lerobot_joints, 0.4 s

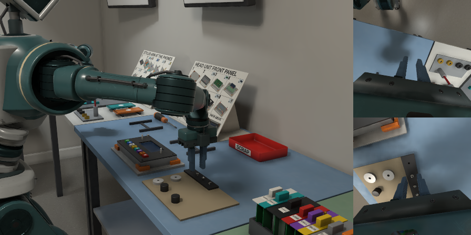R joints 88 67 -103 107 -96 75 -37, 421 -328 45, 0 0 -100, 98 -20 0, 26. L joints 83 74 -82 112 89 -92 27, 401 354 130, -1 0 -100, 19 98 0, 23. Torso joints 385. Base. Camera -311 -1129 507, 61 75 -27, 78 -63 0
{"right_j1.pos": 87.5, "right_j2.pos": 66.7, "right_j3.pos": -103.2, "right_j4.pos": 107.4, "right_j5.pos": -95.8, "right_j6.pos": 75.4, "right_j7.pos": -36.8, "right_grip.pos": 24, "left_j1.pos": 82.7, "left_j2.pos": 74.1, "left_j3.pos": -82.0, "left_j4.pos": 112.1, "left_j5.pos": 88.8, "left_j6.pos": -91.9, "left_j7.pos": 26.7, "left_grip.pos": 21, "t1.pos": 385.2, "forward.pos": 0.0, "left.pos": 0.0, "turn_left.pos": 0.0}

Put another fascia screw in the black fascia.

{"right_j1.pos": 87.1, "right_j2.pos": 66.5, "right_j3.pos": -103.4, "right_j4.pos": 107.3, "right_j5.pos": -96.1, "right_j6.pos": 74.9, "right_j7.pos": -36.5, "right_grip.pos": 24, "left_j1.pos": 82.8, "left_j2.pos": 74.1, "left_j3.pos": -82.0, "left_j4.pos": 112.1, "left_j5.pos": 88.9, "left_j6.pos": -92.0, "left_j7.pos": 26.7, "left_grip.pos": 21, "t1.pos": 384.5, "forward.pos": -0.1, "left.pos": -0.1, "turn_left.pos": 0.0}
